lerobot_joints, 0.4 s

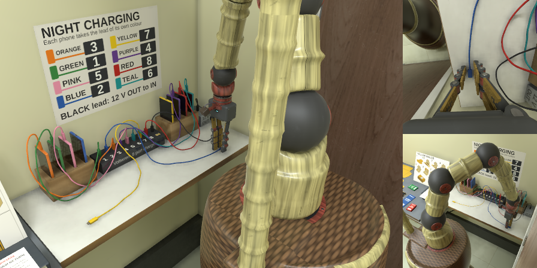R joints 34 21 42 93 0 23 59, 450 -282 20, 0 0 -100, 100 -6 0, 20. Torso joints 260. Base. Camera -239 533 695, 60 -62 -51, -72 -70 0
{"j1.pos": 34.1, "j2.pos": 21.3, "j3.pos": 42.3, "j4.pos": 93.1, "j5.pos": 0.3, "j6.pos": 23.1, "j7.pos": 59.0, "grip.pos": 15, "t1.pos": 260.5, "forward.pos": 0.0, "left.pos": 0.0, "turn_left.pos": 0.0}

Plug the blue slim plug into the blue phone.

{"j1.pos": 34.1, "j2.pos": 21.7, "j3.pos": 42.3, "j4.pos": 92.8, "j5.pos": 0.3, "j6.pos": 23.0, "j7.pos": 58.9, "grip.pos": 8, "t1.pos": 260.2, "forward.pos": -0.1, "left.pos": 0.1, "turn_left.pos": 0.0}
